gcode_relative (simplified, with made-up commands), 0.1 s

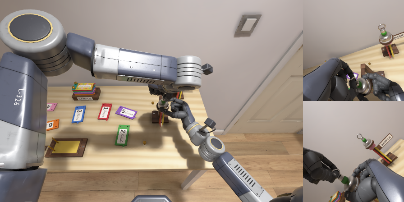R 480 -56 200, 37 93 1, 93 -37 -1, 23, tips 17 20 125, 17 71 125, 7 45 63, -10 43 56, -22 42 51. L 482 -47 240, 0 0 -100, -90 -44 0, 0, tips 18 -42 104, 19 -53 109, 7 -45 63, -10 -43 57, -22 -41 52. Base. Head 0 49. Camera 109 -1 656, 65 0 -76, 0 -100 0

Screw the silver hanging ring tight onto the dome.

T1 G91 G1 X0.0 Y0.0 Z0.0 A0.0 B0.0 C0.0 S7.8
T2 G91 G1 X0.4 Y-0.9 Z-0.1 A0.0 B0.5 C-12.6 S0.0
